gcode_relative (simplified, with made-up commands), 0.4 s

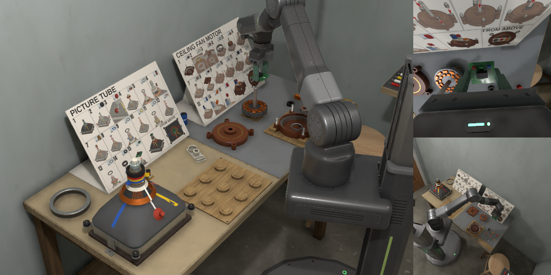R 334 -612 102, -1 0 -100, -43 -90 0, 55. Base. Camera 152 1361 1198, 16 -80 -58, -98 -20 0

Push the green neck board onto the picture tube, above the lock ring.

G91 G1 X50.0 Y99.0 Z33.9 A-0.2 B0.0 C0.0 S46.3
